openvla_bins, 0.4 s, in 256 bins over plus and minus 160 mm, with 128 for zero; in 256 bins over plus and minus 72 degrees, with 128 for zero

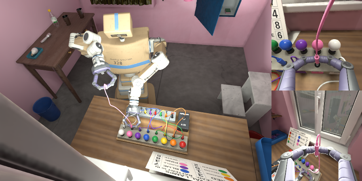R -139 -9 771, 32 89 -34, -95 31 -9, 5, tips 0 -11 129, 0 11 129. L -28 241 1036, -10 99 -9, -98 -8 19, 5, tips 0 12 129, 0 -10 130. Base. Camera 1048, -10 -60 -80

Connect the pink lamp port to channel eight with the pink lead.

128 128 128 128 128 128 0 128 128 128 128 128 128 129 133 134 128 128 128 0 128 128 128 128 128 128 128 128 128
